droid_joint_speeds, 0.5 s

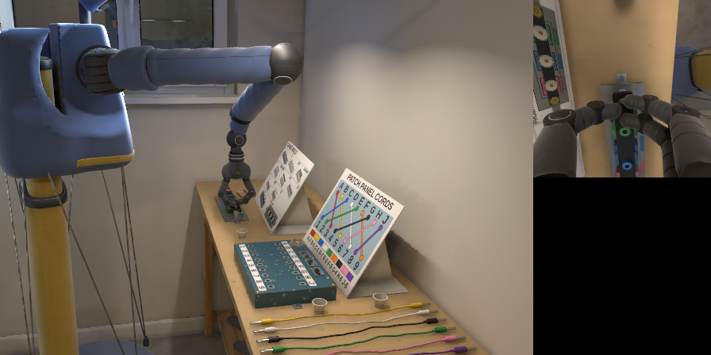R joints 98 39 -126 127 -62 -13 15, 545 -196 923, 0 -1 -100, -93 36 0, 0, tips 0 -12 158, 15 11 160, -15 8 159. Torso joints 841. Base. Camera -225 -1920 1566, 45 85 -27, 89 -46 2

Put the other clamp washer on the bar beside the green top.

[-0.01, 0.00, 0.00, 0.00, 0.00, -0.01, 0.00, 0.91, 0.000, -0.015, 0.002, 0.000, 0.018, 0.002, 0.000, 0.019, 0.002, 0.000, 0.000, 0.000, 0.000]
